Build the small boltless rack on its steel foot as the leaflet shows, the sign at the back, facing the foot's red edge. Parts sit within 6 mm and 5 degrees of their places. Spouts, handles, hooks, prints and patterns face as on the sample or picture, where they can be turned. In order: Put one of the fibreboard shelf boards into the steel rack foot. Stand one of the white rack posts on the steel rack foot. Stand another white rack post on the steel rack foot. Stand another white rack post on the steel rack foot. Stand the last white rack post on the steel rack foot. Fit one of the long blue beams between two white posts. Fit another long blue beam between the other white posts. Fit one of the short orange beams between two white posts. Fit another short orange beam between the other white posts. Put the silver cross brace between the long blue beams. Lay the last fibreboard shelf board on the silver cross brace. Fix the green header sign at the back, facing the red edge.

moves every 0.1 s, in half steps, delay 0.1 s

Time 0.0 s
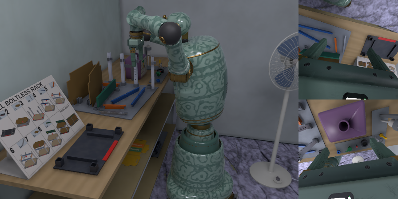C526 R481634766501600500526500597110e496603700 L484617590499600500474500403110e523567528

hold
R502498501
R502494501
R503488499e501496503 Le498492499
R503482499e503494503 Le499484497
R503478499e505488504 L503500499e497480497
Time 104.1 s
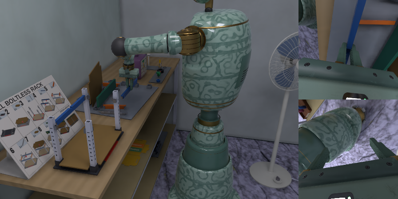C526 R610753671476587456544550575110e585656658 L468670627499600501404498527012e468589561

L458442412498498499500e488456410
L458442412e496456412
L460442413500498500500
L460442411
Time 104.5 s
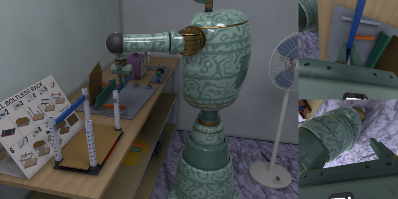C526 R610753671476587456544550575110e585656658 L460660611499600501403499526012e465580542

L464446408498498499500
L464448406
L469450405
L474450403
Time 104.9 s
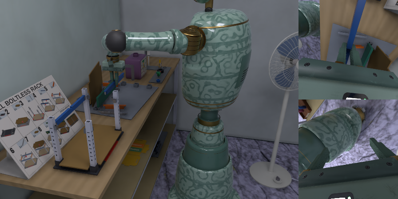C526 R610753671476587456544550575110e586656658 L451647589499600501403499525012e468574523

L477454399
L481458399
L486460396
L492464394
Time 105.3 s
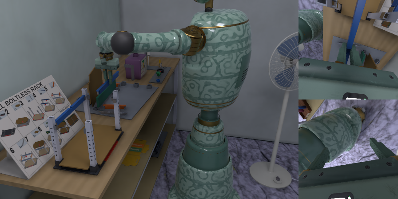C526 R610753671476587456544550575110e586656658 L447638568499600501403499525012e476571505

L497468391
L501472391
L504474389
L507478391
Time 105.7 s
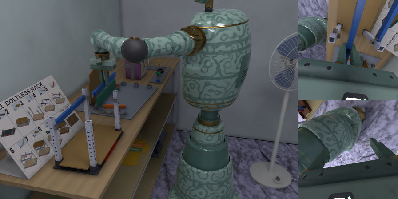C526 R610753671476587456544550575110e586656658 L447631546499600501403499525012e488574488

L510482389
L511488387
L509500391e565548463
L509518399e556546472
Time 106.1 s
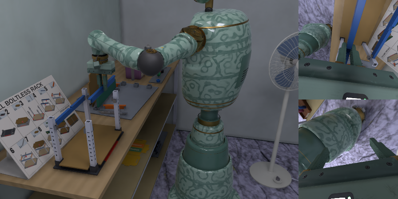C526 R610753671476587456544550575110e586656658 L449628523499600501403499525012e502582477

L507530424
L504534457
L501528484
hold
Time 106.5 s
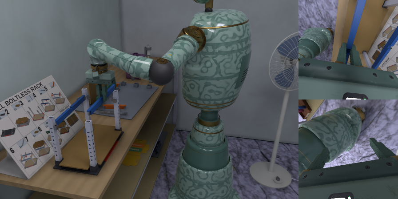C526 R610753671476587456544550575110e585656658 L450635509499600500403499525012e512589472

hold
hold
L502502501502498501500
L502506501
L502512501
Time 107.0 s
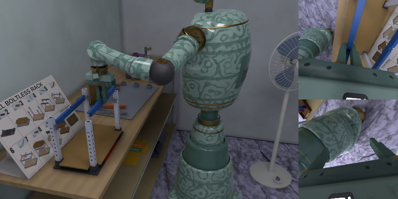C526 R610753671476587456544550575110e585656658 L450636509499600500403499524012e512590472

L500518500501500498500
L500524500
L500524500
L501526498
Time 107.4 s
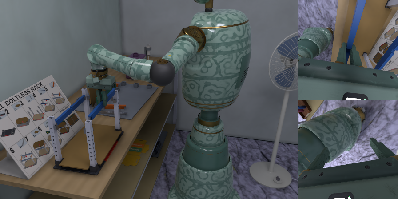C526 R610753671476587456544550575110e585656658 L450640509500600501403500524012e512590472

L501530496
L500526494
L501516492500500500500
hold
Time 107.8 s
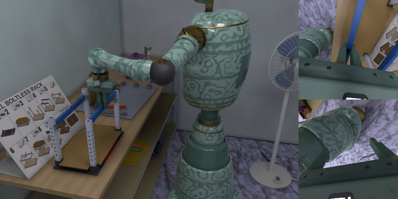C526 R611753671476587456544550575110e585656658 L450643510500600501403499524012e512590472

L500508494
L498510493
L498520493
L499532491
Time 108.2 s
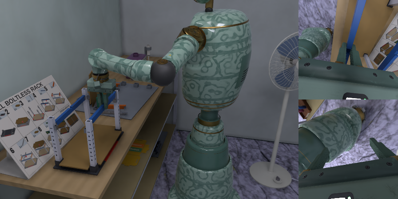C526 R611753671476587456544550575110e585656658 L450643510499600501403499524012e512590472

L499540491e500496500
L499542489e498490499
L498540489e498492499
L498540489
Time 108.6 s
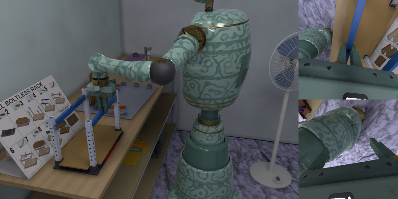C526 R611753671476587456544550575110e586656658 L450649510499600501403499524012e512589472

L499528491
hold
L500516494
L501510496
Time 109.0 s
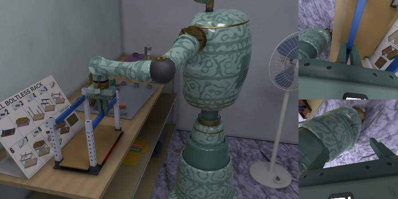C526 R611753671476587456543550575110e585656658 L450651509499600500403499524012e512589472

hold
L501508496
hold
hold
L501510498501498498522
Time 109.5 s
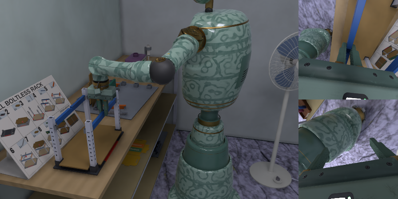C526 R610753671476587456543550575110e585656658 L450651509499600500403499524012e512589472

hold
L499504497500500500500
hold
L502492501
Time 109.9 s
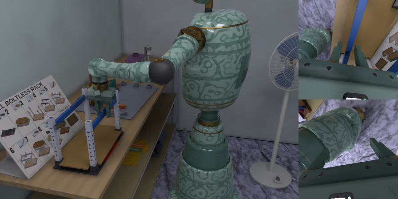C526 R610753671476587456544550575110e585656658 L450653509500600500403500523034e512589472

L502484501
L499466502
L496442505
L485436527
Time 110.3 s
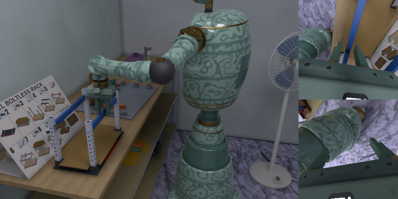C526 R610753671476587456544550575110e585656658 L450649509500600500403500523034e512589472

L468452559500502500500
L457476585500504500500
L458498600500508500500
L469514606500518500500
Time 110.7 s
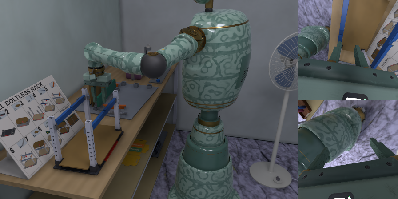C526 R610753671476587456544550575110e585656658 L444639520499600500403499525034e502583477

L483522606500530500500e430468557
L494524606502540501500e436472559
L498524605502544501500e443476563
L503524604502544501500
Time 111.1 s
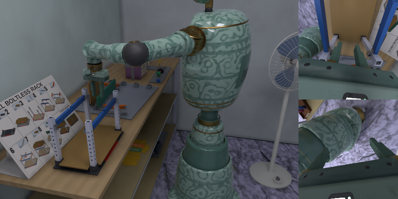C526 R610753671476587456544550575110e585656658 L439642542500600500410500543034e487576489

L507526604502544501500
L509526604502546501500
L511526605502546501500
L511524605502546501500
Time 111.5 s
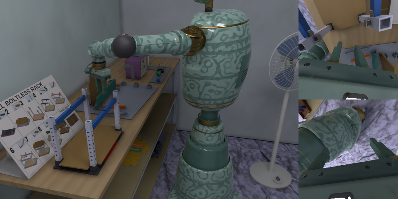C526 R610753671476587456544550575110e585656658 L440648564500600500428500570034e476574504

L512526603500546500500
L512528601500544500500
L512530603502544501500e475508593
L510534601502544501500
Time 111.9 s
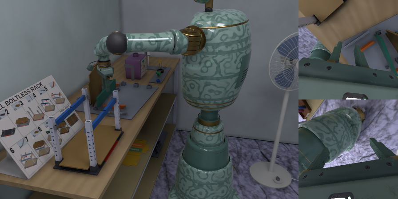C526 R610753671476587456544550575110e585656658 L442653586500600499455501589034e468575523

L512540597501546503500
L510552588501544503500
L509568579502542501500
L508582564502536501500
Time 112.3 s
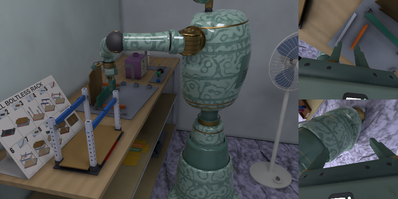C526 R610753671476587456544550575110e585656658 L444662606499600499486501599034e465580543

L504592544502526501500
L502584524502514501500
L499562508501506503500
L497536501
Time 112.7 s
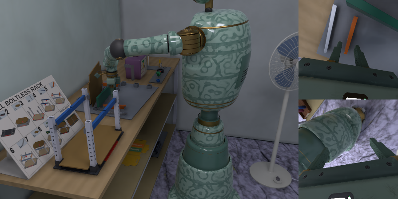C526 R610753671476587456544550575110e585656658 L445680617500600500505500600034e467592556

L499516497
L501504498500500500500
hold
hold
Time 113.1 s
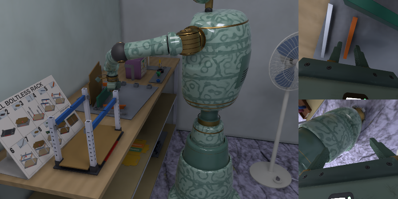C526 R610753671476587456544550575110e585656658 L445685617499600500507500600034e467595558

L500516500
L499534502
L501546503
L500544500
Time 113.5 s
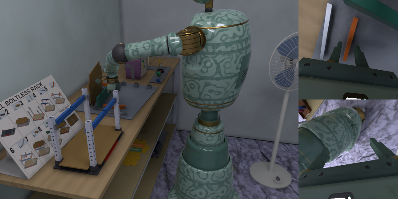C526 R610753671476587456544550575110e585656658 L445688617499600500507500600034e468597559

L501538498
L502526501
L500512500
hold
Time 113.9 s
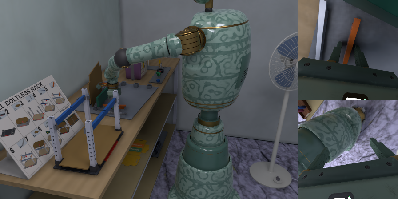C526 R610753671476587456544550575110e585656658 L445696617499600500507500600034e470603561

hold
hold
L500498500500500500466
hold
hold
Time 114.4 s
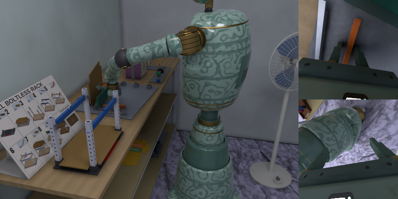C526 R610753671476587456544550575110e585656658 L445697617499600500507500600022e470603561

hold
L500494500
L500486500
L501466498
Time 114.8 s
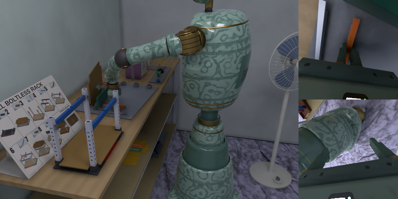C526 R610753671476587456544550575110e585656658 L445697617499600500507500600011e470603561

L501444496
L499420491
L497404484
L494396473
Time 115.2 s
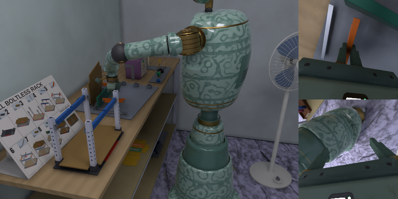C526 R610753671476587456544550575110e585656658 L445683616498600500507500600011e468595557

L493394459
L491398446
L489404437
L486410430e505438430
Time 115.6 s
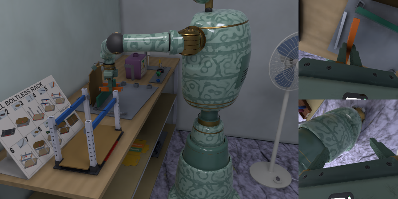C526 R610753671476587456544550575110e585656658 L443662607498600500506500600011e465581545

L484416423
L483424418
L485430413
L483434406498502499500
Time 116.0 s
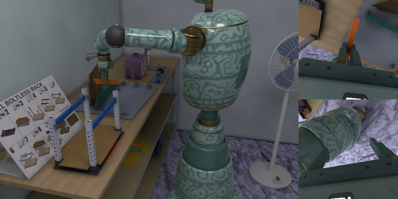C526 R610753671476587456544550575110e585656658 L440645591499600500506500600011e467570529

L482440403498504499500
L481450399499506497500
L481458394499506497500
L482466391498506499500
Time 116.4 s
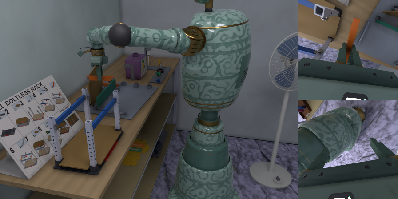C526 R610753671476587456544550575110e585656658 L436633571499600500509500600011e473565512

L482472391500508500500
L481480388498508499500
L481488388498508499500
L481496386498506499500e540534444
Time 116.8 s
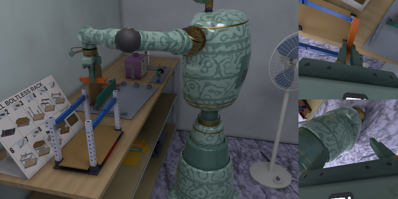C526 R610753671476587456544550575110e585656658 L432628547500600500515500599011e482567497

L482502384498506499500
L482506384498506499500
L481506386499508502500
L482506384499508502500
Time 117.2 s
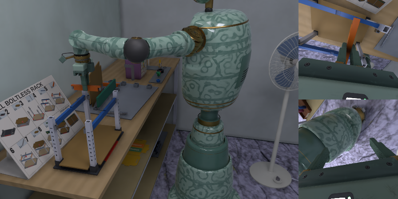C526 R610753671476587456544550575110e585656658 L429628524500600500519500598011e490573487

L482508384498506499500
L481508386498504499500
L481510386
L483514387
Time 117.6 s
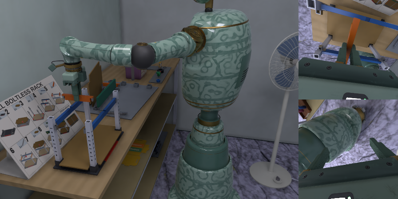C526 R610753671476587456544550575110e585656658 L425630500500600500523500597011e495577482

L485518389
L486520411
L490522442
L495518471
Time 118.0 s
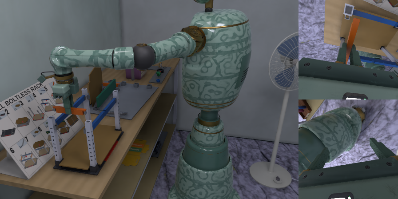C526 R610753671476587456544550575110e585656658 L422634480500600500523500597011e495578482

L499508489
hold
hold
hold
L501502498
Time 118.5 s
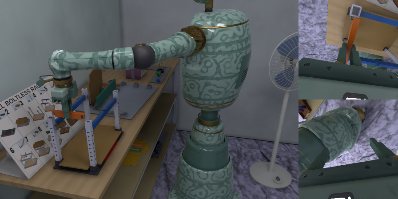C526 R610753671476587456544550575110e585656658 L422636478500600499523501597011e494578482

L499506497
L501512498
L501518498
L501524498
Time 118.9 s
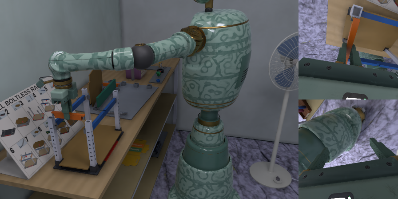C526 R610753671476587456544550575110e585656658 L422637478500600499523501597011e494578483

L501526498
L500528500
L498534499
L496530499
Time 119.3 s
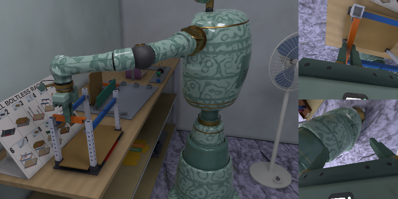C526 R611753671476587456543550575110e585656658 L422641477499600499523501597011e494579483

hold
hold
L499516497
L499518497
L499526497
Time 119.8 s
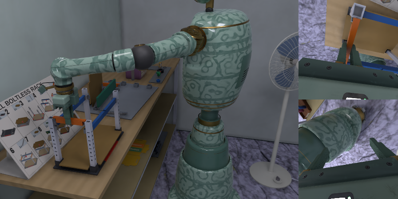C526 R611753671476587456543550575110e585656658 L422642478499600499523501597011e494579483

L496536499
L496542499
L496546499
L496546499
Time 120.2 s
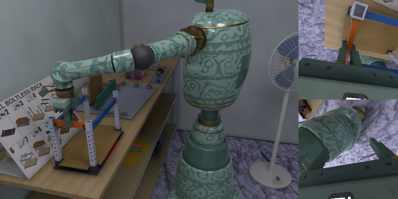C526 R611753671476587456543550575110e585656658 L422647478499600499523501597011e493580483

L495546496
L497546497
L494542498
L497538497
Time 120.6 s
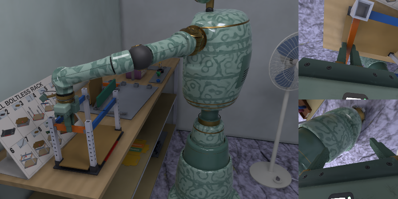C526 R611753671476587456543550575110e585656658 L422651478499600500523501597011e491580485

L497536497
L499526497
L501516498
L501514498
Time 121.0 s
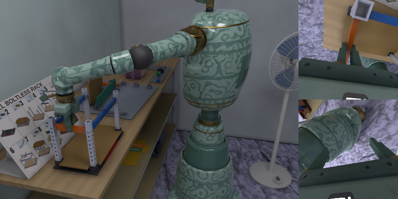C526 R611753671476587456543550575110e586656658 L422651478499600499523501597011e491580485

hold
hold
L498514499501502498518
hold
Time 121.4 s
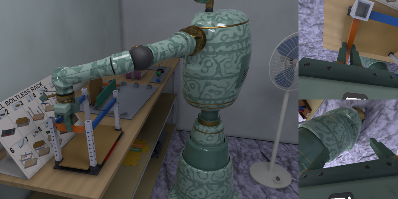C526 R611753671476587456543550575110e585656658 L422651478499600499523501597011e492580484

hold
L500502500500500500500
hold
L504488501
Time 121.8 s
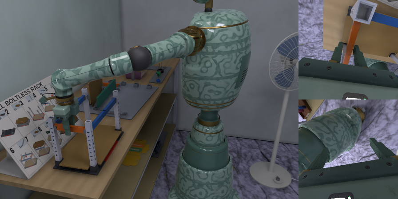C526 R610753671476587456544550575110e585656658 L422653477500600499524501597029e492581485

L500478500
L501458504500498500500
L502442513500496500500
L503434535500492500500
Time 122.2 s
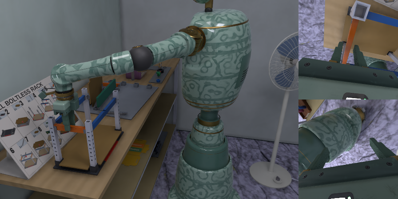C526 R610753671476587456544550575110e585656658 L422647478500600499523501597029e493580483

L504436552500490500500
L504452550500492500500
L503470535500494500500
L502488518
